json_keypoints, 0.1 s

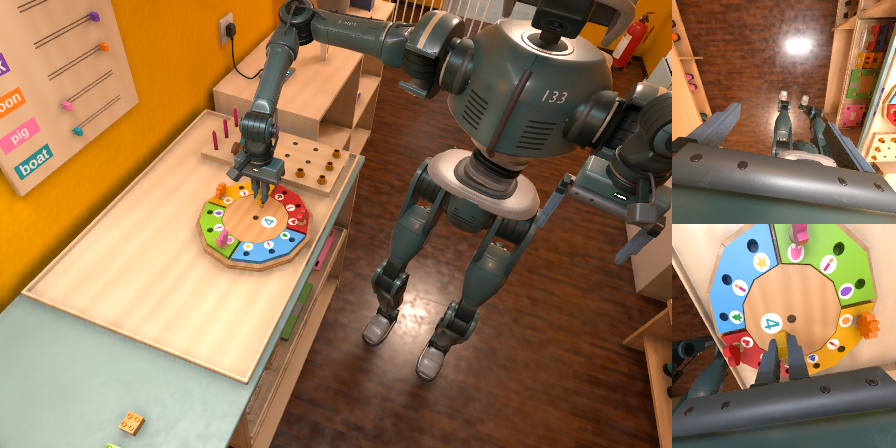R 368 -445 125, -1 0 -100, 25 -97 0, 11. L 358 201 437, 0 0 -100, 0 -100 0, 110. Base. Camera 950 80 911, -59 -31 -75, -55 83 10
{"right": {"points": [368.3, -444.9, 244.7, 363.7, -429.5, 124.8, 371.5, -459.7, 124.6]}, "left": {"points": [357.5, 201.2, 557.4, 357.6, 136.2, 437.4, 357.5, 266.2, 437.4]}, "base": [0.0, 0.0, 0.000]}

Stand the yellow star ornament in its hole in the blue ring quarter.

{"right": {"points": [417.8, -423.9, 245.7, 415.1, -413.9, 125.7, 420.1, -433.5, 125.7]}, "left": {"points": [357.6, 201.4, 557.2, 357.7, 136.3, 437.3, 357.5, 266.3, 437.2]}, "base": [0.2, 0.0, 0.000]}
